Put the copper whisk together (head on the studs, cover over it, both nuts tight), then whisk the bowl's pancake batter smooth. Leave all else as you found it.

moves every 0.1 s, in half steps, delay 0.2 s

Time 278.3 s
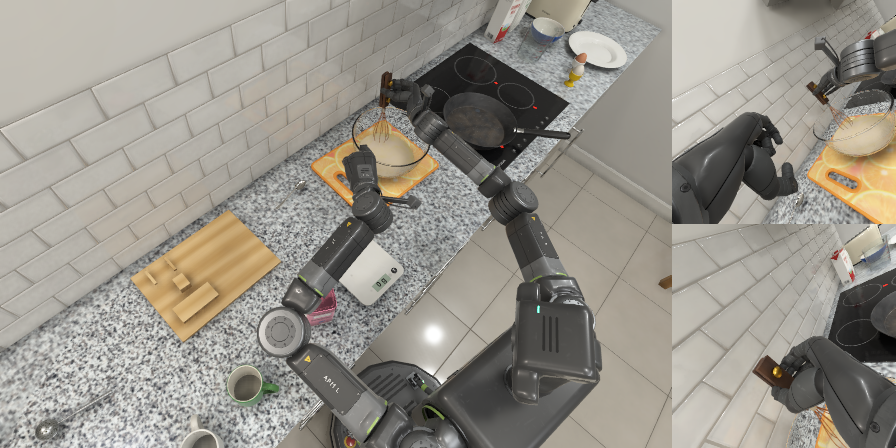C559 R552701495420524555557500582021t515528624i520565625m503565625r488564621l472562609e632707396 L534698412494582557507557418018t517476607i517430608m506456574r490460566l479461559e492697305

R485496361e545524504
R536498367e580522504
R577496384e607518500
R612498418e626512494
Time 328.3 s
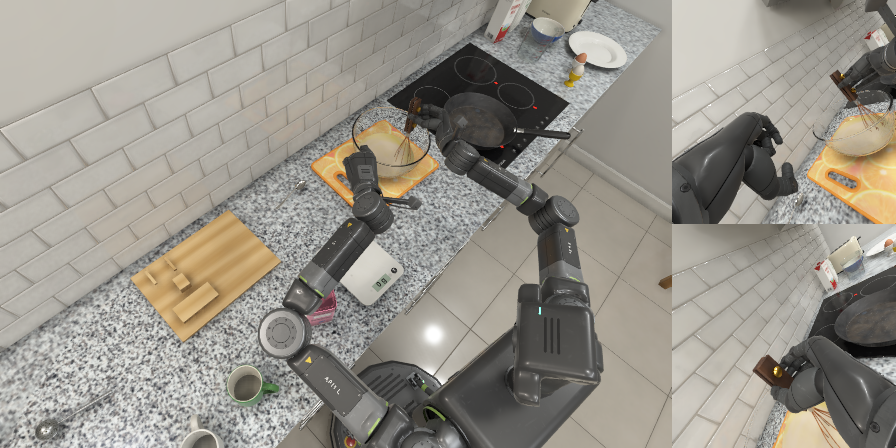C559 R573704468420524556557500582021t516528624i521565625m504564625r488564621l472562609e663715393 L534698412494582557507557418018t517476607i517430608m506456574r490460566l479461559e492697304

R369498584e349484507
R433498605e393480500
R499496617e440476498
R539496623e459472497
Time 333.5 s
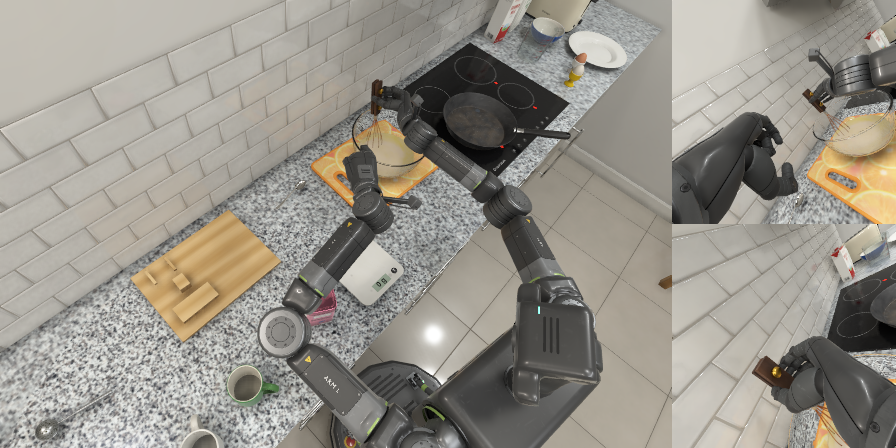C559 R552705491420524555557500582021t516528624i522565625m504565625r488564621l472562609e635710396 L534698412494582557507557418018t517476607i517430608m506456574r490460566l479461559e492697305

hold
Ri498477490r500495498
hold
hold
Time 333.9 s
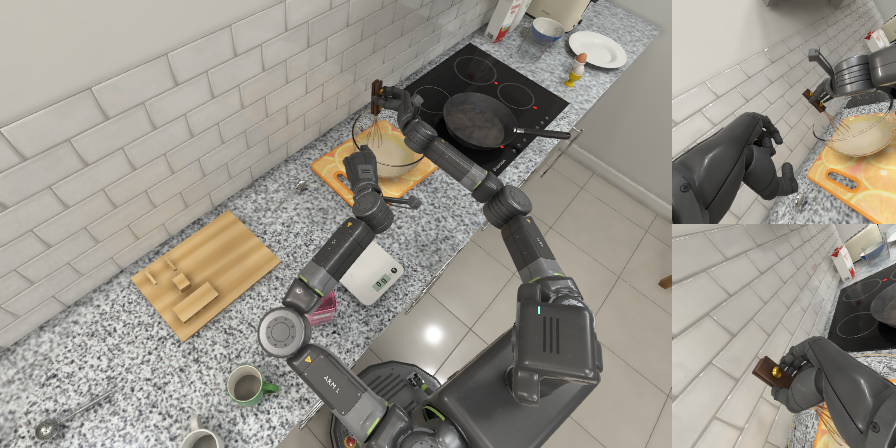C559 R552705491420524555557500582021t516528624i522565625m504565625r488564621l472562609e635710396 L534698412494582557507557418018t517476607i517430608m506456574r490460566l479461559e492697305

Ri500478491
hold
Ri502478492r500497500
hold
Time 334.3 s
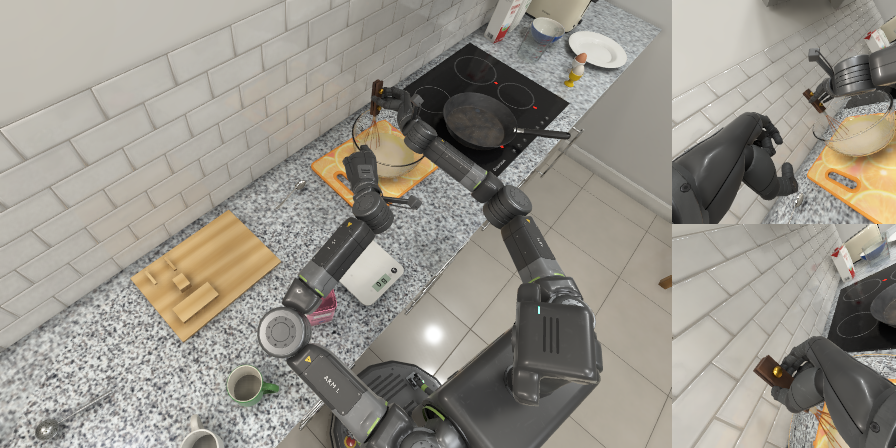C559 R552705491420524555557500582021t516529624i517565625m504564625r488562620l472562609e635710396 L534698412494582557507557418018t517476607i517430608m506456574r490460566l479461559e492697305

hold
Rt503536483i500477491r501496499
hold
hold
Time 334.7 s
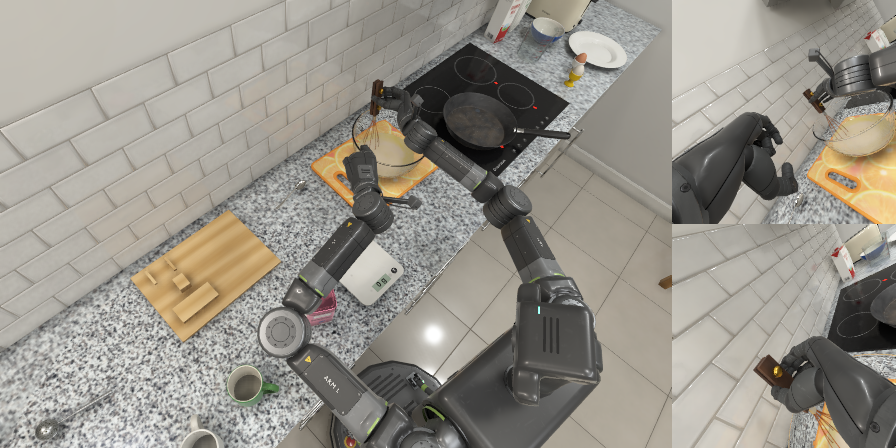C559 R552705491420524555557500582021t516529624i520566625m504564625r488562621l472562609e635710396 L534698412494582557507557418018t517476607i517430608m506456574r490460566l479461559e492697305

hold
hold
hold
Rt502536484r500496499
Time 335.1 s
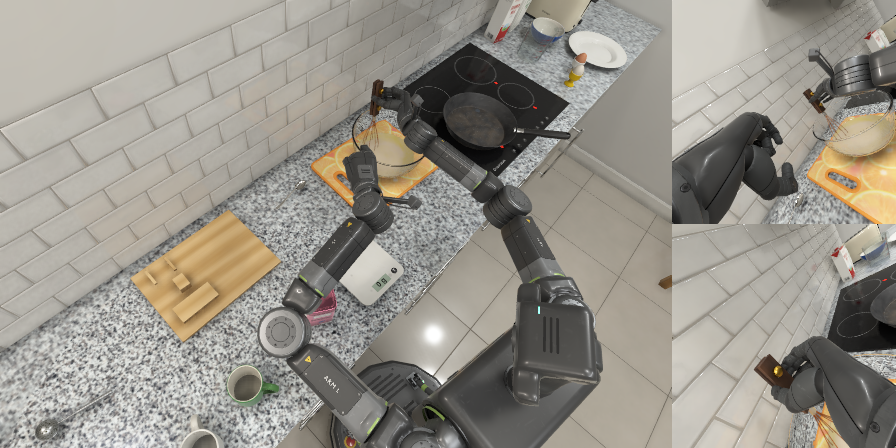C559 R552705491420524555557500582021t516529624i518566625m504564625r489562621l472562609e635710396 L534698412494582557507557418018t517476607i517430608m506456574r490460566l479461559e492697305

hold
hold
hold
hold
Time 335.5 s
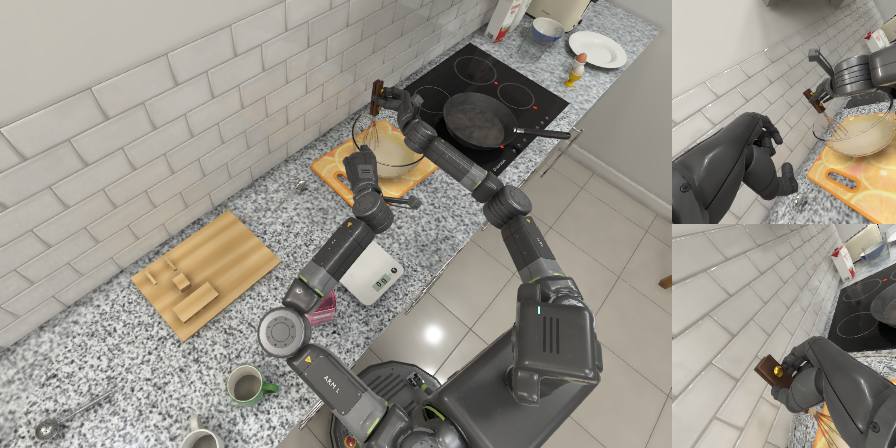C559 R552705491420524555557500582021t516529624i518566625m504564625r488562621l472562609e635710396 L534698412494582557507557418018t517476607i517430608m506456574r490460566l479461559e492697305

hold
hold
Rt501536484
hold
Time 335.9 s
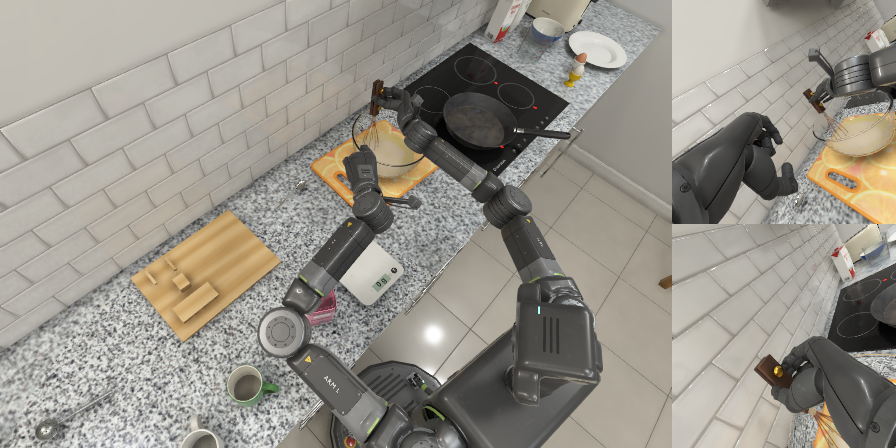C559 R552705491420524555557500582021t516529624i518566625m504564625r488562621l472562609e635710396 L534698412494582557507557418018t517476607i517430608m506456574r490460566l479461559e492697305

hold
hold
hold
hold
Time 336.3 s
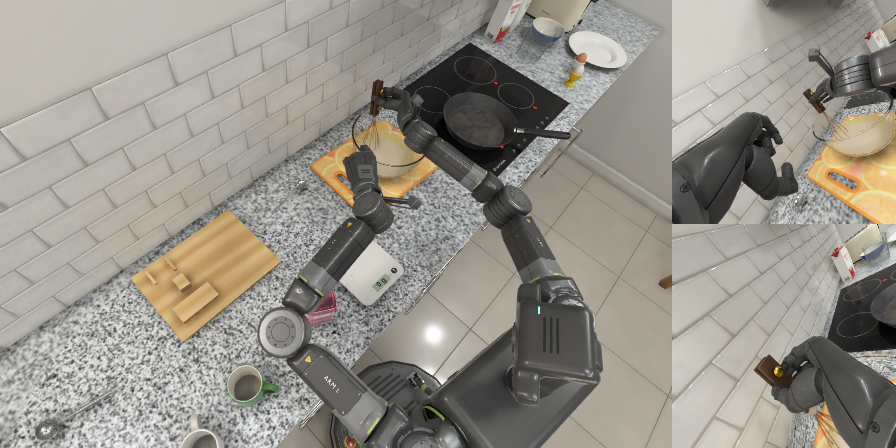C559 R552705491420524555557500582021t516529624i518566625m504564625r488562621l472562609e635710396 L534698412494582557507557418018t517476607i517430608m506456574r490460566l479461559e492697305

hold
hold
hold
Rt500536484r500495498
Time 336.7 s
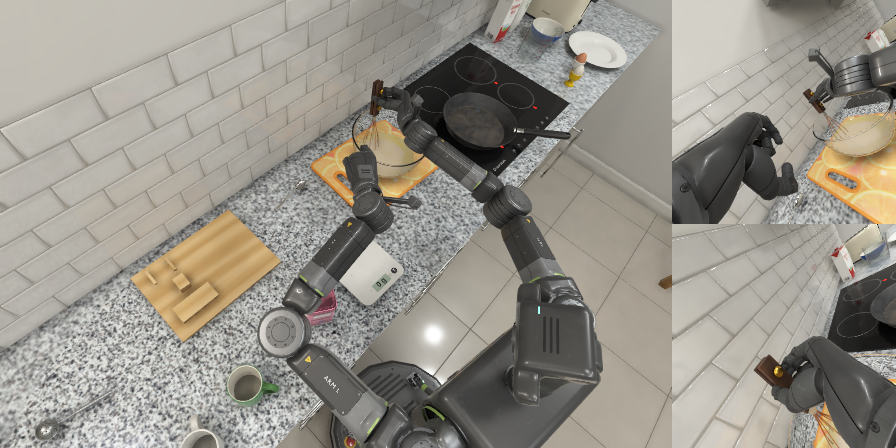C559 R552705491420524555557500582021t515529624i518566625m504564625r488562621l472562609e635710396 L534698412494582557507557418018t517476607i517430608m506456574r490460566l479461559e492697305

hold
hold
hold
hold
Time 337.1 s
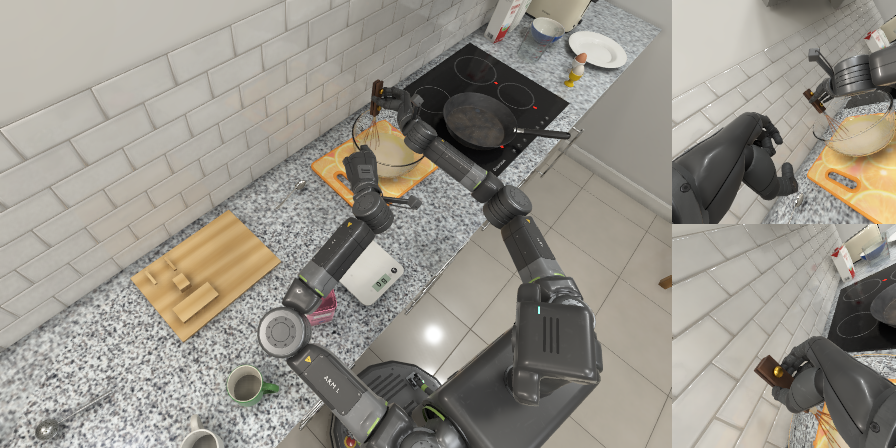C559 R552705491420524555557500582021t514529624i518566625m504564625r488562621l472562609e635710396 L534698412494582557507557418018t517476607i517430608m506456574r490460566l479461559e492697305

hold
hold
hold
hold
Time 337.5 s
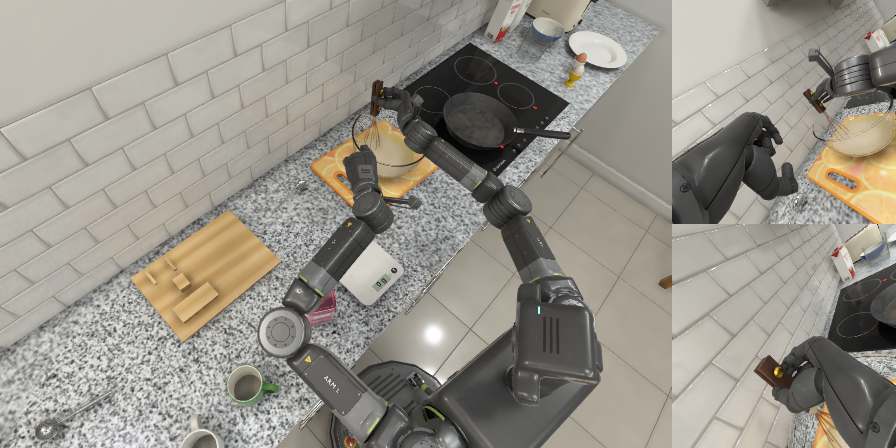C559 R552705491420524555557500582021t514529624i518566625m504564625r488562621l472562609e635710396 L534698412494582557507557418018t517476607i517430608m506456574r490460566l479461559e492697305

hold
hold
hold
hold
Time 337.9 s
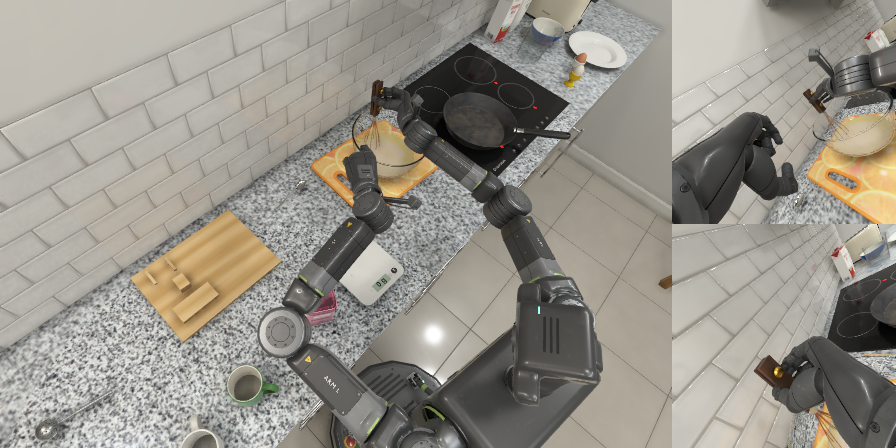C559 R552705491420524555557500582021t514529624i518566625m504564625r488562621l472562609e635710396 L534698412494582557507557418018t517476607i517430608m506456574r490460566l479461559e492697305

R549494518
R597494531
R625498508e609506499
R591500451
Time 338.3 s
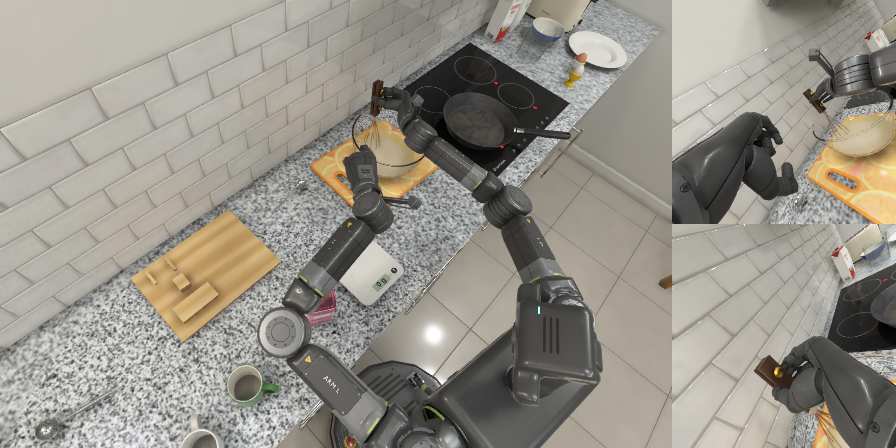C559 R557704493420524555557500582021t514529624i518565625m504564625r488562621l472562609e641711396 L533698412495582557508557418018t517476607i517430608m506456574r490460566l479461559e492697305

R459502372e533522496
R341496313e437524501
R363492323e444518503
R489488383e528506496
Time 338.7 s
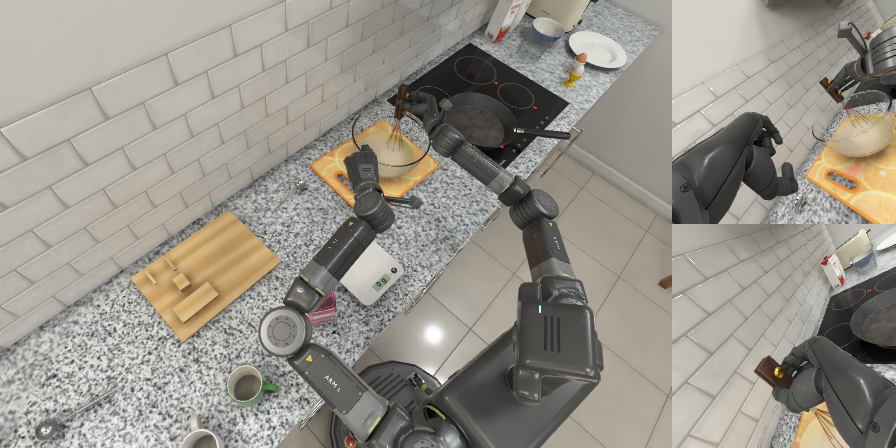C559 R564705481420524555557500582021t513529624i518565625m504565625r488563621l472562609e650714396 L535698412494582557507557418018t517476607i517430608m506456574r490460566l479461559e492697304

R601494459t505537484i501480493
R638496508
R628498559
R594498593e554486488
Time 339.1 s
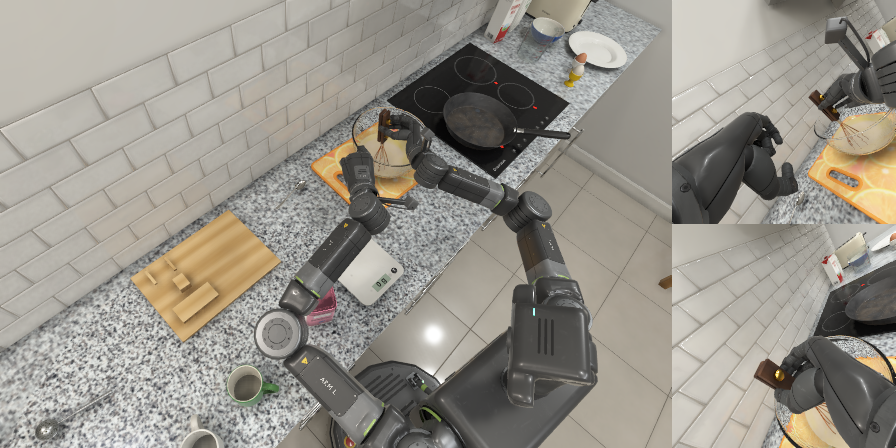C559 R562704462421524556557499582021t511528624i519564625m504565625r488564621l472562609e662715394 L533698412495582557508557418018t517476607i517430608m506456574r490460566l479461559e492697305

R540500613e497484503
R483502601
R369502515
R276498425e322510519
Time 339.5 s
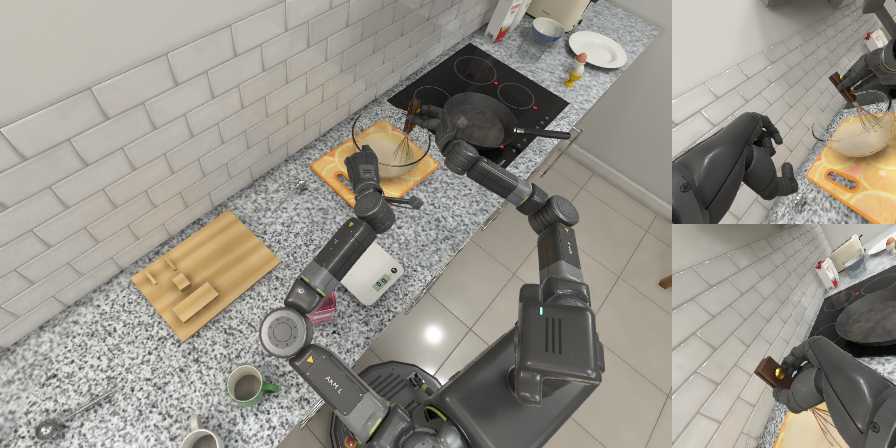C559 R578705480420524555557500582021t514528624i519565625m504564625r488562621l472562609e664713394 L534698412494582557507557418018t517476607i517430608m506456574r490460566l479461559e492697304

R289490438e327498508
R385486525t505537483r500495498e372478500
R498490600e438474497
R560494615e479476500
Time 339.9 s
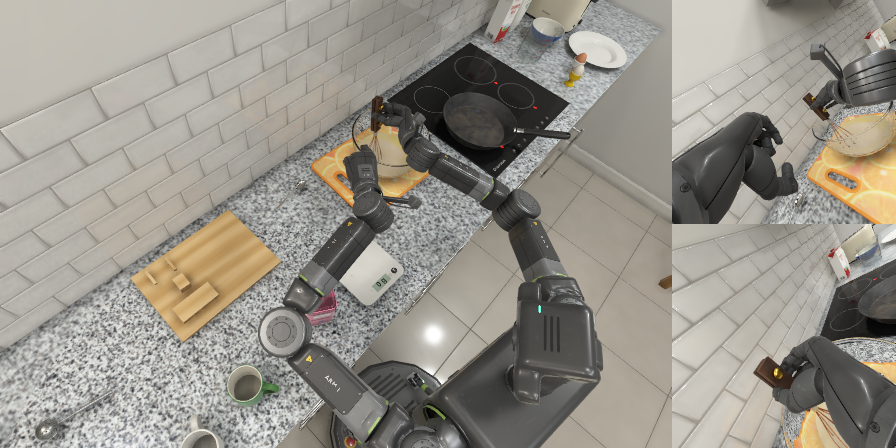C559 R544704476420524555557499582021t512528624i519564625m504564625r488563621l472562609e635713396 L533698412495582557508557418018t517476607i517430608m506456574r490460566l479461559e492697305

R608496591e534488506
R630498552e582500507
R632498500e621512501
R600498448e624518491
